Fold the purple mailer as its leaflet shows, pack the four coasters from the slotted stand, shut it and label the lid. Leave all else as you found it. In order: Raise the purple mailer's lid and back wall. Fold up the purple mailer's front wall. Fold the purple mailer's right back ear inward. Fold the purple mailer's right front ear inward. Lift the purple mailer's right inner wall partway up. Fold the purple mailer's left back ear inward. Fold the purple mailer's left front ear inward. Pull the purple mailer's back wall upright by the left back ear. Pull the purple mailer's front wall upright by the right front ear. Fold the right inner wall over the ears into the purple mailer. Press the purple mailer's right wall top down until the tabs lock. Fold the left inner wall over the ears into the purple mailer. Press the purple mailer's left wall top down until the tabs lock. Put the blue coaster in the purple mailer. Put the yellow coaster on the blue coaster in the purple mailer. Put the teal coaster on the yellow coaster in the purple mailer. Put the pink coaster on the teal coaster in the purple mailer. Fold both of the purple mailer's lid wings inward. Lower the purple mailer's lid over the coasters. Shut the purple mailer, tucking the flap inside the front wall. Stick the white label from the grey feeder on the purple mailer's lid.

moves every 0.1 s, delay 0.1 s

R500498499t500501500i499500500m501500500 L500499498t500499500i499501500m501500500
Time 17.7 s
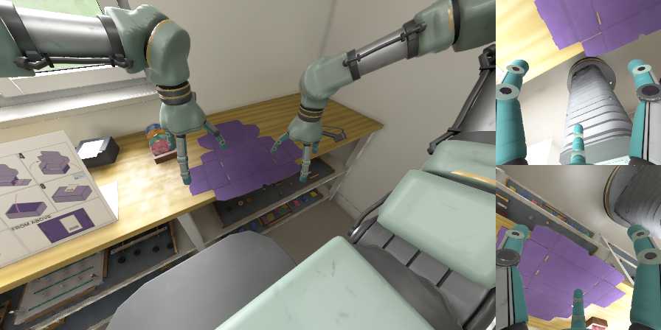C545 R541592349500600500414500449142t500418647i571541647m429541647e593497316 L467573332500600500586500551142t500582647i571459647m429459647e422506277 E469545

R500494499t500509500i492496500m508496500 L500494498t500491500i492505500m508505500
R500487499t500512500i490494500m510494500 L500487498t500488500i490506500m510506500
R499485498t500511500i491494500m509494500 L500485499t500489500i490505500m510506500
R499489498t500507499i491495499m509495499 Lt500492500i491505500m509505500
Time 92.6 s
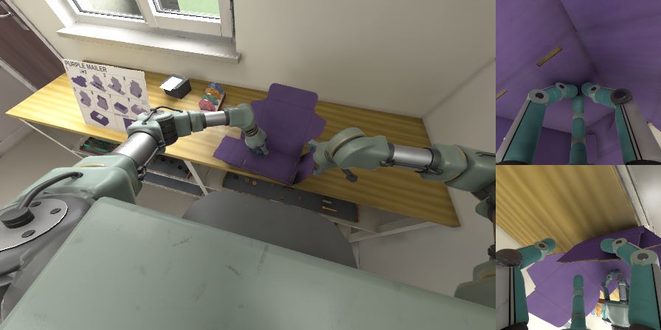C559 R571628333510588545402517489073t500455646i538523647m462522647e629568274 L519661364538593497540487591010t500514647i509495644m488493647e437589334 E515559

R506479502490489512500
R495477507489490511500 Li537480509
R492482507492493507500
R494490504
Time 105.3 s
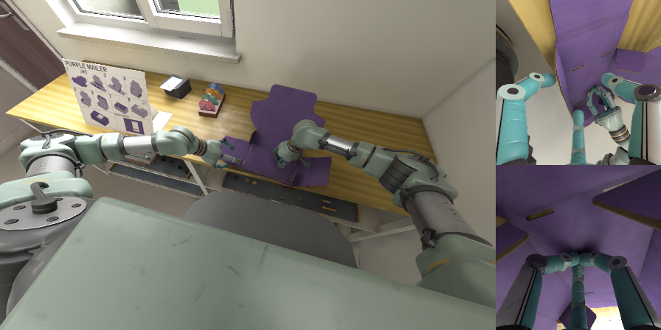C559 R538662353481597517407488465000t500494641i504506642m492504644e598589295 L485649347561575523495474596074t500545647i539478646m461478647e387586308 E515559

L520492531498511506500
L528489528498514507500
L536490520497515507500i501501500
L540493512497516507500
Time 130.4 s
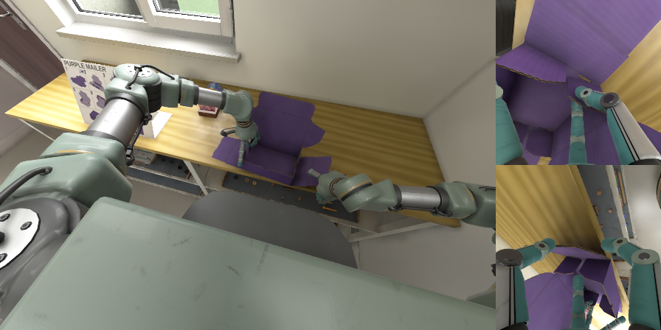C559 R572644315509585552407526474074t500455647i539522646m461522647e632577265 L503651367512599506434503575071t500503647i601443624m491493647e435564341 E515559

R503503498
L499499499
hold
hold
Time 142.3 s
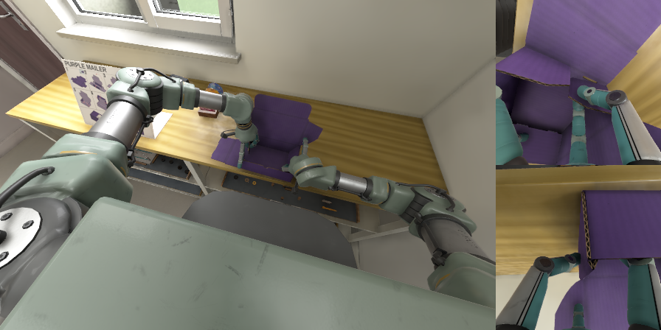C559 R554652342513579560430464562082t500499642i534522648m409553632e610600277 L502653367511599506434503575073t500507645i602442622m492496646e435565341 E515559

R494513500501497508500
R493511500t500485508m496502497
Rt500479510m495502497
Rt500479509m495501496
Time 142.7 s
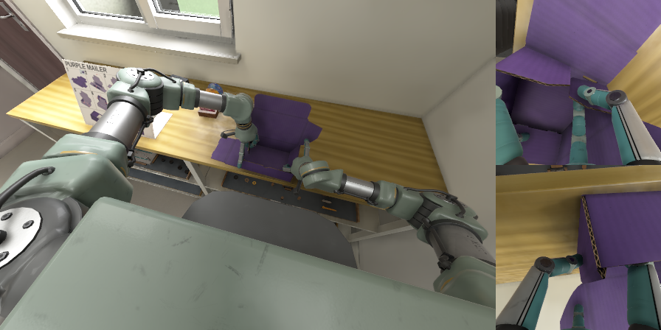C559 R554654342506579561432458560088t500490647i531522648m405554630e612600275 L502653367512599506434504575073t500507645i602441621m492496646e436565341 E515559

R496504499500499500500t500490504m495502496
Rt500504499m496504495
Rt500510497m497505495
hold
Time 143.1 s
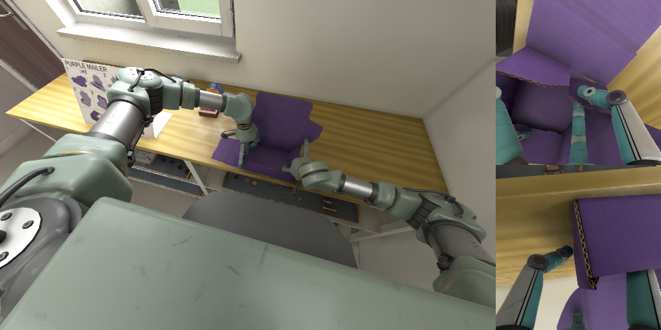C559 R554655342505579561432457560093t500487649i530522647m401557626e613600274 L503653366512599506434504575073t500507645i602441621m492496646e436565341 E515559

hold
Rt500519488i493492500m496501496
Rt500523485i496493502
Rt500520487i498494502m496500497
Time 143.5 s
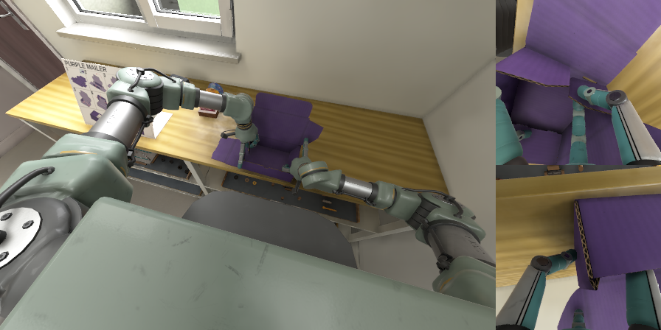C559 R554655342506579561432458560089t500492646i528521648m401558625e613600274 L503653366512599506434504575073t500507645i602441621m492496646e436565341 E515559

Rt500516490i502497501m498498499
Rt500513492i503497501m500497501
Ri503497501m502496503
Rt500512493i503497501m503497504
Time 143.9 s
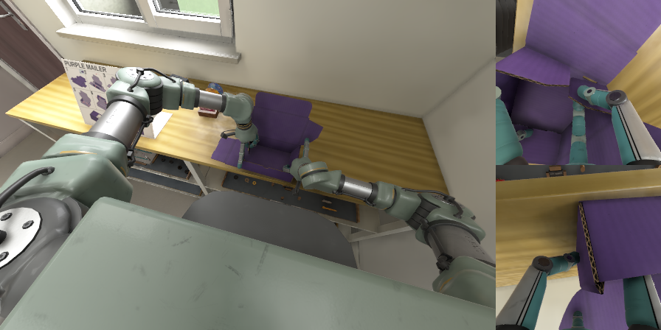C559 R554656342506579561432458561086t500496644i528521650m401555626e612600274 L503653366512599506434503575073t500507645i603441621m492496646e436565341 E515559

hold
hold
Rt500515489i490489497m502503500
Rt500516488i491489498m504504501
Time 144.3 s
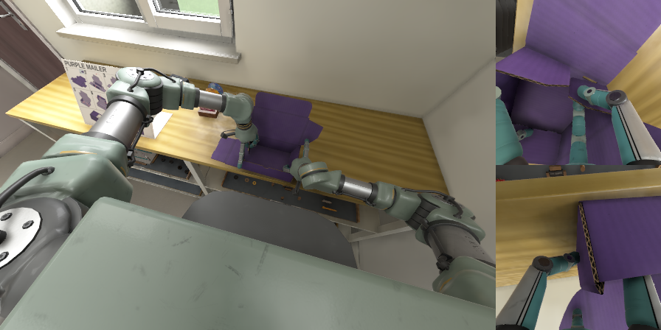C559 R554656342506579561432458561085t500496644i528521650m401555627e612600274 L503653366512599506434503575073t500507645i603441621m492496646e436565341 E515559

Ri493491499m506504502
Rt500514490i495493499m506503503
Ri496493499m503500502
Rm498497500
Ri496494499m494495498
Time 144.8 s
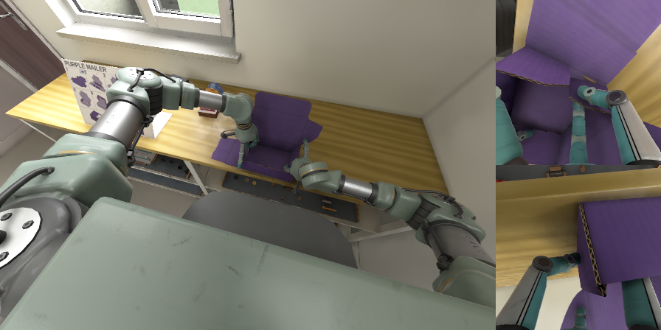C559 R554656342506579561433458561082t500497643i527520650m407559628e612600274 L502653366512599506434503575073t500507645i603441621m492496646e436565341 E515559

hold
hold
hold
Lt500508499i499500501m494497500
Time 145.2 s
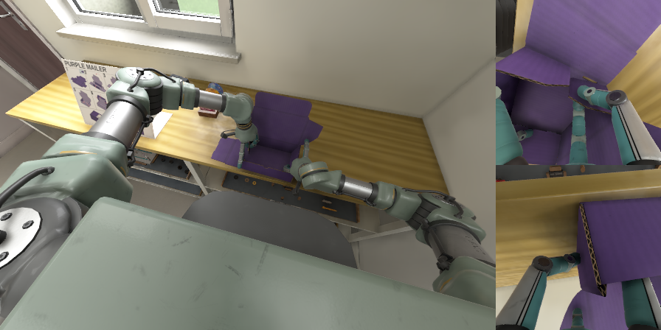C559 R554656342506579561432458561083t500497643i526521650m402554627e612600274 L502653366512599506434503575073t500507645i603441621m492496646e436565341 E515559

Li499499501
Lt500508499m494496500
Lt500508498i496500503m494496499
R495498498 Lt500512501i496501504m494496499
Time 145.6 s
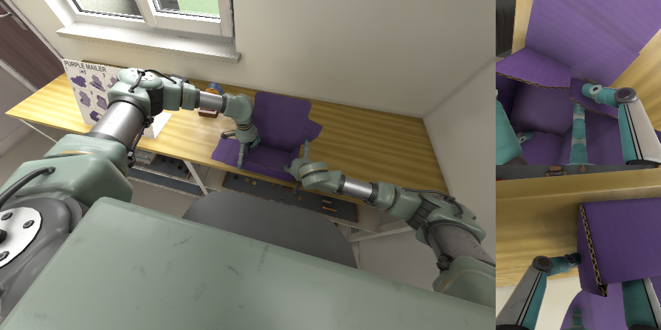C559 R554656342506579561432458560083t500497643i526521650m401555627e612600274 L502654366511599505434504575084t500517643i602441622m486493645e436566340 E515559

Lt500513502i496502504m493496500
Li496502504m491495501
Lt500504501i497503504m491495501
Li497503504
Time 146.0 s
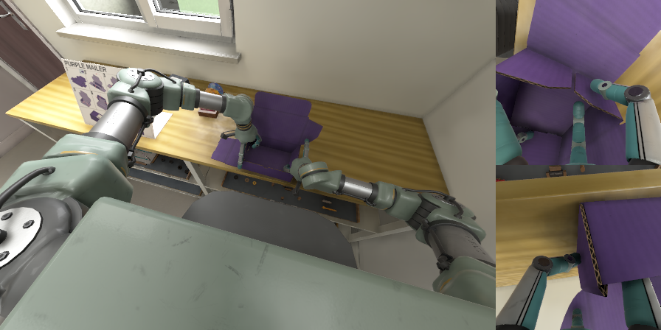C559 R554656342506579561432458561083t500497643i526521650m401554627e612600274 L502654366511599504434504575097t500529645i599443625m476487645e436566340 E515559

hold
Li496502503
hold
Li495501503
L499501502i497499501
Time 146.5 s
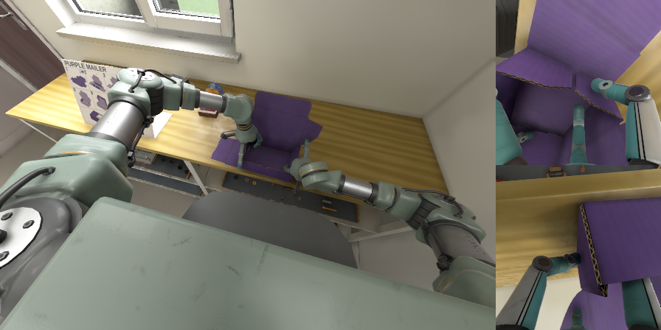C559 R554656342506579561432458561083t500497643i526521650m401554627e612600274 L502654365511599504434504575098t500529645i597445628m473485646e436566340 E515559

L499494501i500497498
L499486500i502496497
L500473500
L500463499e494474502
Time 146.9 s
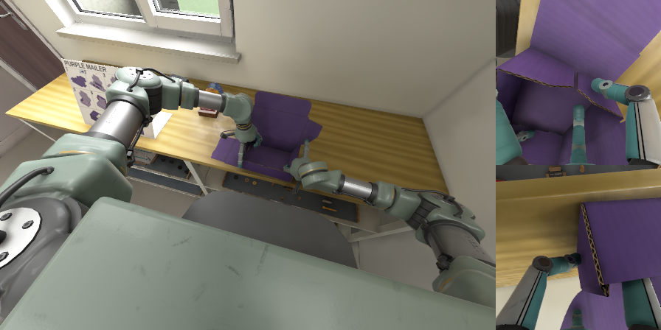C559 R553656341505579561432458560083t500499642i526521650m401555626e612600274 L502652365511599505434504575097t500530645i594444629m473485646e434563340 E515559

Rm502502501 L500456498i504499497e494470502
Rt500511492m505503502 L500457498i503501498e497472502
Rt500511492i495492499m505504502 L499470498t500501501i501502500m500499501e498482501
Rt500510492m504503502
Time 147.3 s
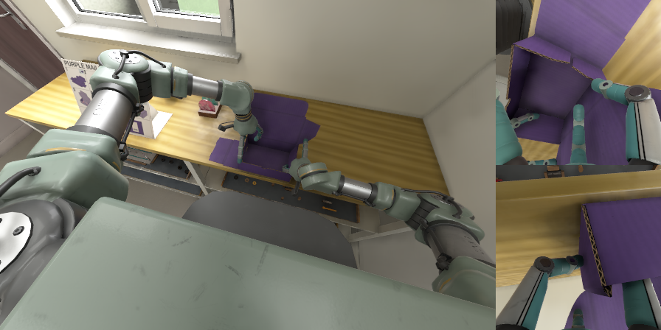C559 R553656341505579561432458560084t500503639i527522651m404557627e612601274 L502638365512599507434503575100t500530645i598443626m473485646e432553341 E515559

Ri493491498m503500502 Lt500502501
Rm500496501
hold
Lt500491500i496502503m508504500
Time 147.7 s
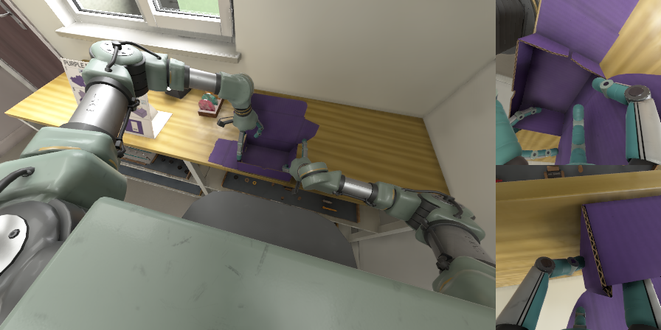C559 R553655341505579561432458560083t500504639i527523651m406557629e612600273 L502636365512599506434503575101t500532647i598444627m473484647e432552341 E515559

Lt500491502i488507511m506503502
Lt500490501i488507511m506504502
Lt500490500i487507510m507505500
Lt500493499i487507509m508505499
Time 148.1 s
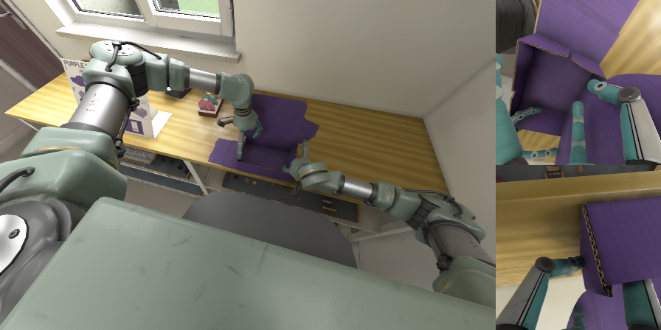C559 R553655341505579561432458560083t500504639i527523651m406555629e612600273 L502636365512599506434503575081t500521648i587450637m479488649e432552341 E515559

Lt500496499i486508508m507504498
Li486508507m504502499
Li486508506
Li486508505
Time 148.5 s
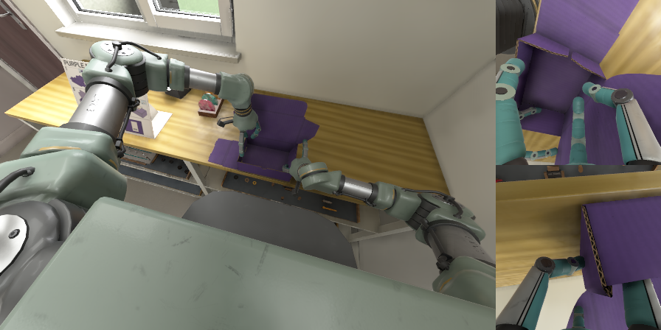C559 R553655341505579561432458560083t500504639i527523651m406555629e612600273 L502636365512599506434503575059t500516647i570459646m486492647e432552341 E515559

Li486508504
L500498499i485509503
Li485509502
Li485509501
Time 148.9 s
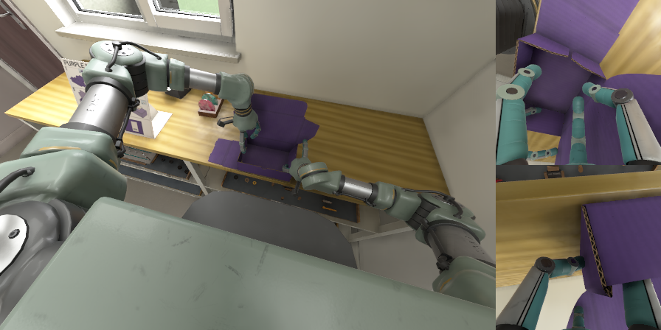C559 R553655341505579561432458560083t500504639i527523651m406555629e612600273 L502636365512599506434503575045t500516647i553469651m487492647e432552341 E515559

Li485508500
L502499498500499499500t500501500i507496498m499499500
L511500496497496494500i512493495
L522502493495492490500i508495495
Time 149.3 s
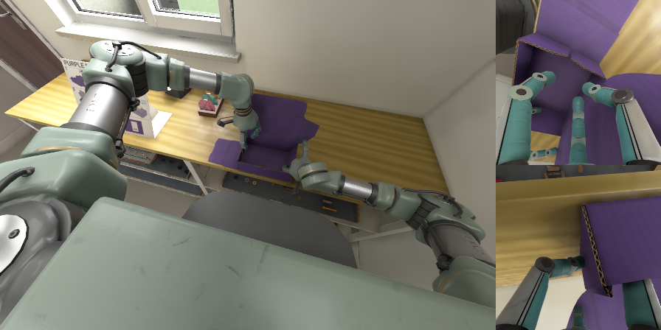C559 R553655341505579561432458560083t500504639i527523651m406555629e612600273 L503636365512599506433504574039t500516647i545474651m486492647e432553341 E515559

L529502491493489486500i501499497
L532503489492487485500i494504499
L532503489492487484500i491506500
L533503489492487484500i491506500
